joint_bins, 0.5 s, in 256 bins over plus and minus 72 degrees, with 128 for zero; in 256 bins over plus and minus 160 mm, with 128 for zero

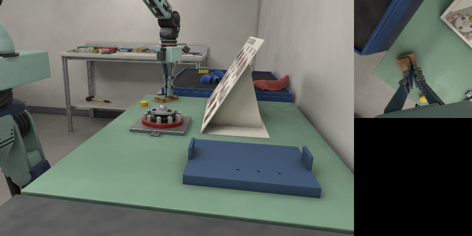R joints -41 63 23 66 -25 55 -166, 405 510 891, 0 1 -100, 80 -60 0, 3. Torso joints 437. Base. Camera 623 -681 1137, -14 95 -29, 99 15 2

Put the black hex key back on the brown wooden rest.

128 130 128 127 127 128 126 0 128 128 128 128
